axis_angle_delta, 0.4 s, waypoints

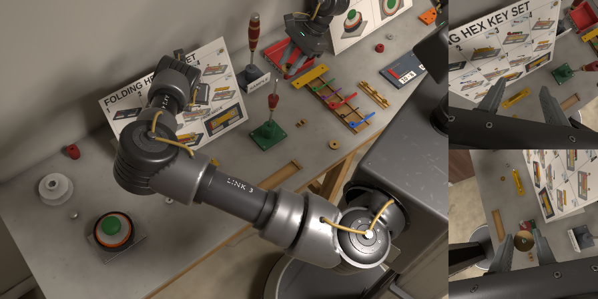R 473 -169 327, 17 47 -87, 94 -34 0, 32. L 608 80 322, 26 -40 -88, -84 -54 0, 55. Camera 56 629 1359, 32 -40 -86, -78 -63 0

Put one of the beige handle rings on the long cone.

right position: 1.1 3.0 -0.4; gripper: 0.0
left position: 0.0 0.0 0.0
